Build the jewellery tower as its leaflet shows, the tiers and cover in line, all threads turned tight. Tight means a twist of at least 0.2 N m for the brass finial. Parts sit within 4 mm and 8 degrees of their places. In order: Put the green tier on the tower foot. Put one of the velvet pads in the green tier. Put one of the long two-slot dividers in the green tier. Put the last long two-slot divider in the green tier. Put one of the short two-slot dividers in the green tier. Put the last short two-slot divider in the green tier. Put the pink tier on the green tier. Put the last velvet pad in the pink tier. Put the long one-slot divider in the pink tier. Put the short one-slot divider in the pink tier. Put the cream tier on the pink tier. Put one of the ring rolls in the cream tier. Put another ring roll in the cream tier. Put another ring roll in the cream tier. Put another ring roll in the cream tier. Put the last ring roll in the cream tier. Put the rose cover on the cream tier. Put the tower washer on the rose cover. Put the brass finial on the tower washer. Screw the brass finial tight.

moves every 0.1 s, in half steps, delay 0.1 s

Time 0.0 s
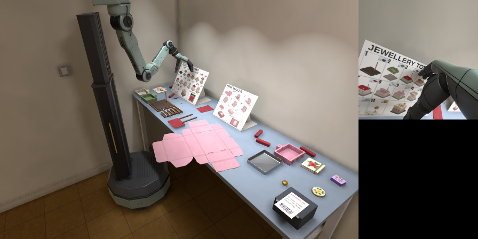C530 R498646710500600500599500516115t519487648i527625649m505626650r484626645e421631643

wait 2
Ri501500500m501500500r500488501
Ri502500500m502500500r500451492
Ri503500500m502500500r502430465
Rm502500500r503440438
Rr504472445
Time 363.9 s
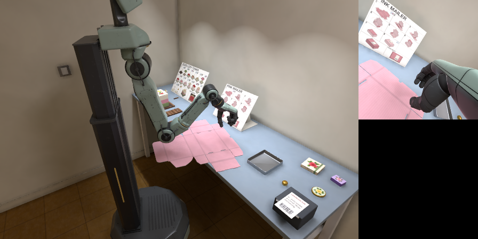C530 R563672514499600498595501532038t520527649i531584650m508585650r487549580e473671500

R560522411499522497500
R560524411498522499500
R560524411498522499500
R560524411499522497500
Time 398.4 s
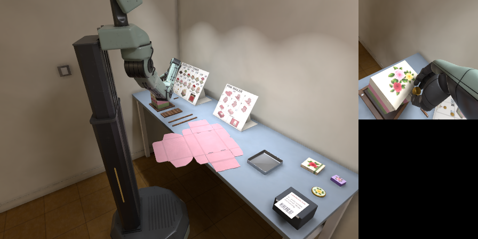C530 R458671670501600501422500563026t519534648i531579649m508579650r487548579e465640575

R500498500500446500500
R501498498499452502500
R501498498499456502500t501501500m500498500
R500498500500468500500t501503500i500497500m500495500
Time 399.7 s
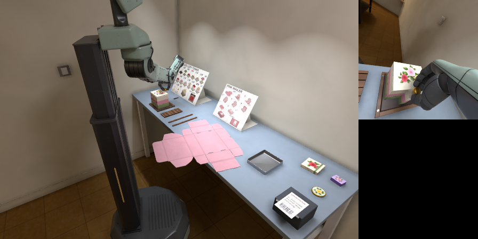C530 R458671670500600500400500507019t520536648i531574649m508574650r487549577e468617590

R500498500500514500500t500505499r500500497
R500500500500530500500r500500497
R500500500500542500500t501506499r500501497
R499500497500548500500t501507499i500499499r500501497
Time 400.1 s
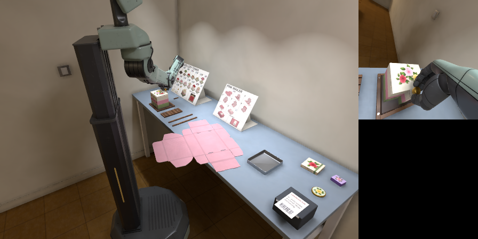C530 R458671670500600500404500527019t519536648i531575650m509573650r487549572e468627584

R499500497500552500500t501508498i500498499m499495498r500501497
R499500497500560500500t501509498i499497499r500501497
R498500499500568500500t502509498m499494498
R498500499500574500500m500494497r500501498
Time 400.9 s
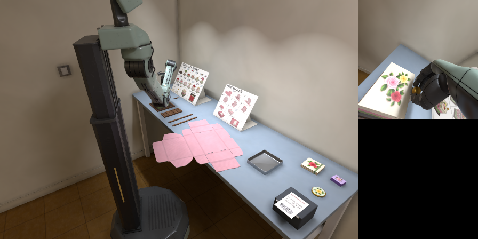C530 R458671670499600500469500595018t519537648i530574649m508573650r487551568e459649567

R498500499499578497500
R498500499499578497500
R497500501499578497500
R497500501499578497500
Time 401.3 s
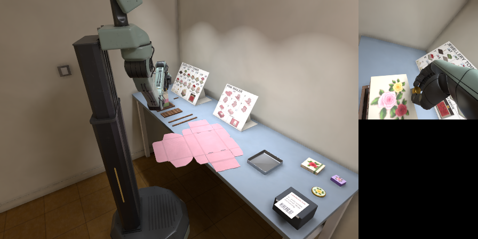C530 R458671670499600500528500596018t520537648i530574649m508574650r487551568e451653563

R498500499499580497500
R498500499499580497500
R497500501498582499500
R497500501498580499500
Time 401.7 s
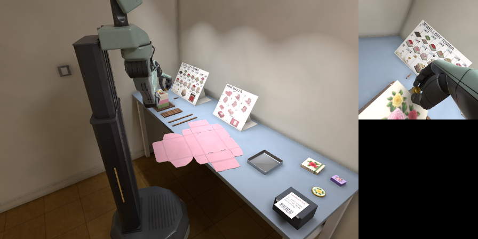C530 R458671670499600501578500563018t520537648i530575649m508574650r487551568e443650567

R497500501497580496500
R497500501497568496500t500505499i500498500m500496499
R498498499498542499500t500501500i500499500m500499500
R500498500498518499500t500499500i500501500m500501500
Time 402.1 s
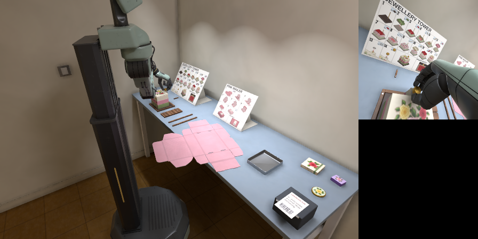C530 R458671670500600501599500512019t519537648i530575650m508574650r487551568e437637579

R500500500498500499500
R498500499498478499500t501499500i500502500
R500500500500450500500t501499500m500501500
R501500498500430500500t500498500i500502500m500502500
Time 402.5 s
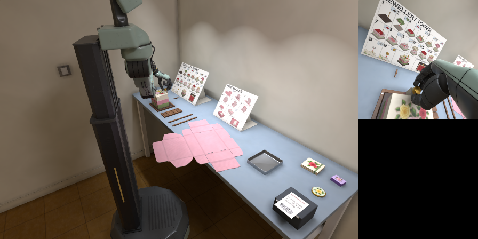C530 R457671670500600500596500528022t520536648i530577650m508576650r487551568e438641576

R501500498500422500500m500502499
R499500497500418500500t500499500i500500499
R501500498499420502500i500499500
R501500498501422503500m500502500r500499503
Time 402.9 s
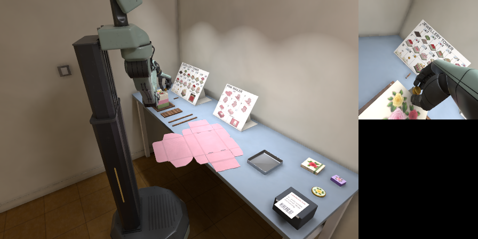C530 R457671670500600499562500578024t520534648i530577649m508578649r487551568e444651566

R503500499501422503500r500498505
R503502499500422500500t500499500i500501500r500498507
R502500501501422503500r500499507
R500502500501422503500r500499506
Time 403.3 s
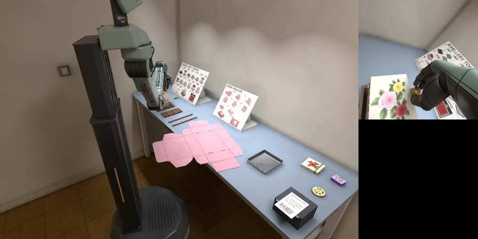C530 R458671670501600500515500599026t520534648i530578649m508580650r487549574e450653563

R503500499499422502500i500501500r500500504
R503500499499422502500
R502500501498422504500r500500501
R502500501498422504500r500500501
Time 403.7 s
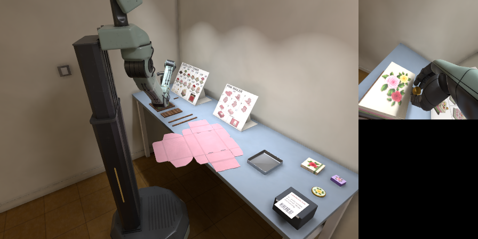C530 R458671670501600500456500590027t520533648i530579649m508580650r487549579e458650566

R502498501499424502500
R500498500499426502500
R501498498499434502500
R501498498499444502500
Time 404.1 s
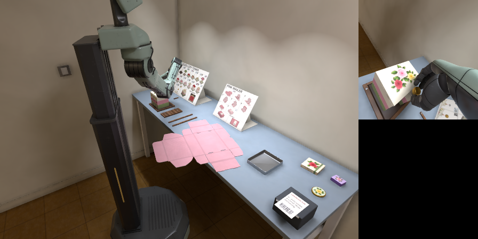C530 R458671670501600501411500547027t520533648i530579649m508580650r487549579e466635579

R500498500497452501500
R500498500497456501500
R500500500500460500500t500502500i500499500m500498500
R500500500500472500500t500504500i500497500m500496500
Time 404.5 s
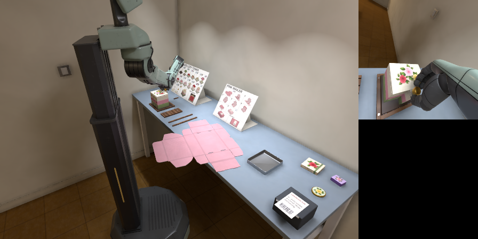C530 R458671670500600500401500517027t520533648i530579649m508580650r487549579e468624586

R500498500500486500500t500504500m500496500
R501498498500494500500t500501500i500497500m500496500
Rt500499500i500497500m500496500
Rt500502500i500501500m500499500
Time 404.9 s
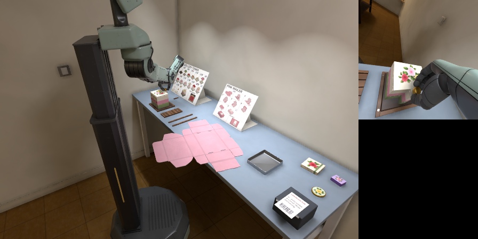C530 R458671670500600500400500506021t520535649i530575650m508575650r487549579e468617590

Rt500506499i500500499m500499499r500500499
Rm500499499r500500496
Ri500498500m500497499
R498498499500502500500r500500496
R498498499500508500500t500505499r500500497
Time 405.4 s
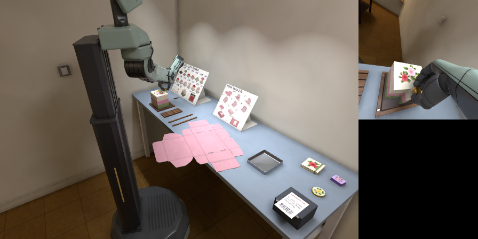C530 R458671670500600500400500507019t520537649i530574649m508575650r487549575e468617589

R498500499500518500500r500500497
R500500500500532500500t501506499r500501497
R500500500500544500500t501508498i500498499m499496498r500501497
R498500499500548500500t501509498m499495498r500501497
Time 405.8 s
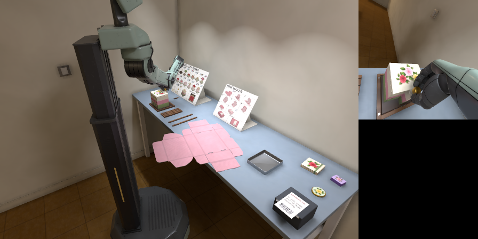C530 R458671670500600500404500529018t519537649i531574649m508575650r487550571e467627584

R498500499500552500500i500497499r500501497
R498500499500560500500t501510497m500495498
R498498499500568500500r500501498
R498498499500574500500
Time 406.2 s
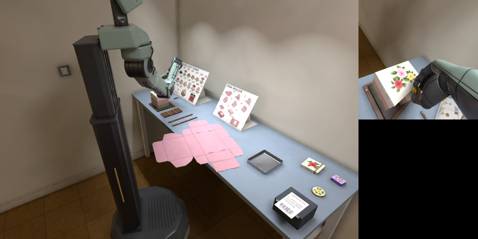C530 R458671670500600499423500564017t519538648i531573649m508575649r487551569e465638576

R498500499501576498500t502509498r500501499
R498498499501576498500
R498498499501578498500
R498500499501578498500
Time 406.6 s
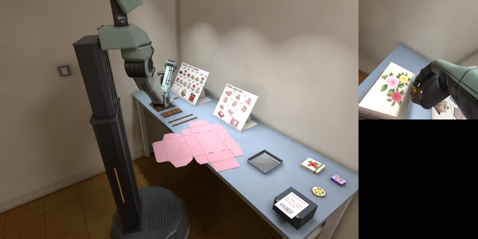C530 R458671670499600500471500596017t519538648i531573649m508575649r487552567e459649567

R497498501501578498500
R497498501499578497500
R497500501499576497500
R497500501499576497500
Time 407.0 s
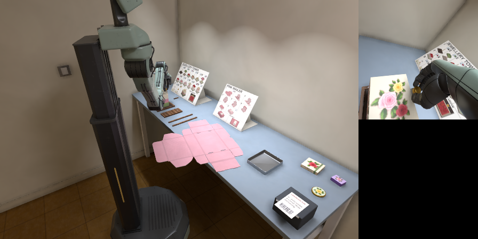C530 R458671670499600500536500593017t519538648i531573649m508575649r487552567e448653563

R497498501498578499500
R499498502498580499500
R499500502499580497500
R499498502497580496500
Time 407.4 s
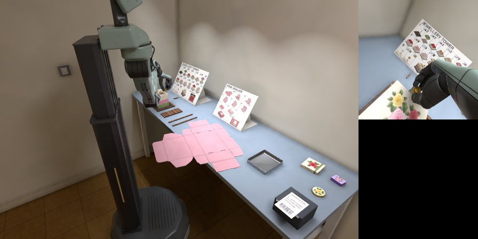C530 R458672670499600501579501562017t519538649i531574649m508575649r487552567e443650567

R499498502496578498500
R500498500498564499500t501505499i499498500m500497500
R500498500499538497500t501500500i500500501m500499500
Rt500499500i500501500m500501500
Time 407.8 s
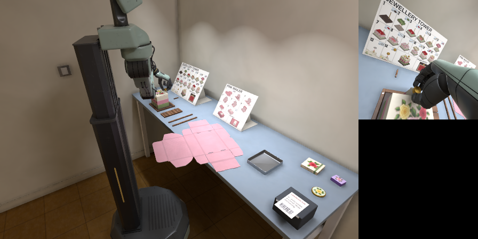C530 R458672670499600501599500515017t519538649i531574649m508575650r487552567e437639578

R500498500498496499500
R500500500497474501500t500499499i500501499m500501499
R500500500499446502500t500499500i500501500m500501500
R499500497500426500500t500497500i500503500m500502500
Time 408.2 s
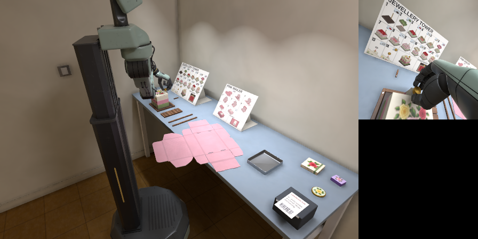C530 R457671670500600500594501533021t519536648i531575649m508577649r487552567e438642575

R500500496500420500500t500498500i500502500m500502500
R502500496500420500500i500501500r500499501
R503500499502420501500t501499500r500498504
R500500500502422501500i500501500r500497507
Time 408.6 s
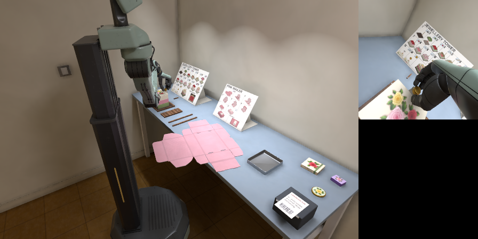C530 R457671670500600499564500576025t519534648i531577649m508579649r487551568e443650567

R501500498501422503500r500498508
R501500498499422502500r500499507
R503500499499422502500i500501501r500500505
R502502501501422503500
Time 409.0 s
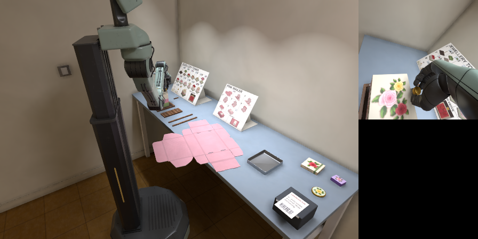C530 R457671670501600499510500599026t520534648i531578649m508579649r487548577e451653563

R502502501501422503500
R502500501499422502500r500500501
R501500498499422502500
R501498498498424504500
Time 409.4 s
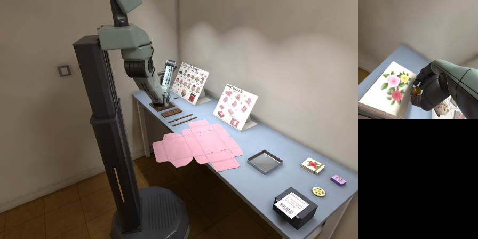C530 R458672670501600500446500584026t520533648i531579650m508579649r487548580e461647569

R502498501498426504500
R502498501499428502500
R503500499499434502500
R500498500499444502500
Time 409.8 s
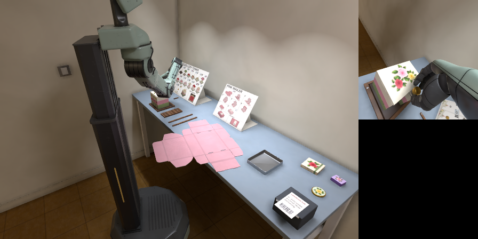C530 R458672670501600500413500549026t520533648i531579650m508579649r487548580e465637577

R500498500499450502500
R498498499500452500500i500498500
R498498499500464500500t500504500i500495500m500496500
R500498500498478499500i500494500
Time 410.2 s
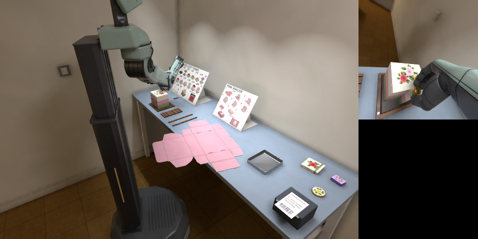C530 R458671670500600500401500513026t520534648i531578650m508579649r487548580e468622587

Rt500504500m500496500
R500498500500498500500t500501500i499499500m500501500
Rt500504499i499498499m500500499r500500498
Rt500508498i499496499m500498499r500500496
Rt500504499i500498499m500499500
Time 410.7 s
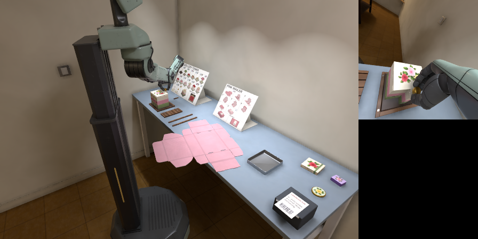C530 R458671670500600500400500506020t520536649i531574650m508576649r487548579e468617590

R500498500500504500500t500504499i500497499m500499500r500500496
R498498499500512500500t500505499m500498500r500500497
R498500499500526500500r500500497
R500500500500540500500t501507498i499497499r500501497
